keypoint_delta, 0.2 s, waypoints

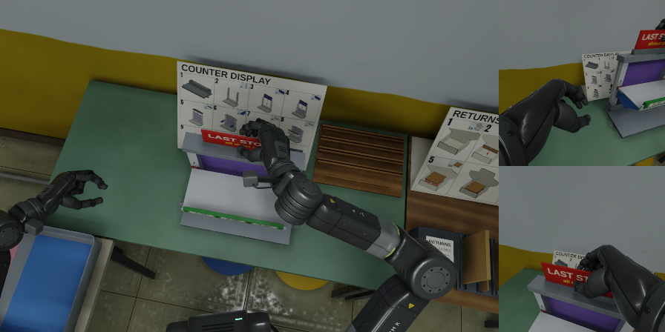R 2 796 379, -57 73 38, 21 -31 93, 22, tips 16 29 125, 21 65 125, 4 66 125, -12 69 122, -28 71 109. L -355 928 296, 65 75 11, -12 24 -96, 19, tips 15 -30 124, 24 -63 125, 6 -64 125, -10 -40 66, -21 -39 59. Base. Camera 1163, 2 93 37, 100 -2 0

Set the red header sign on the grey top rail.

R500500500501498504499501496t499500500i500500500m500500500r500497500l501497500 L500500500501499505499501496t500501500i500500500m500500500r500500500l500500500 B500500500
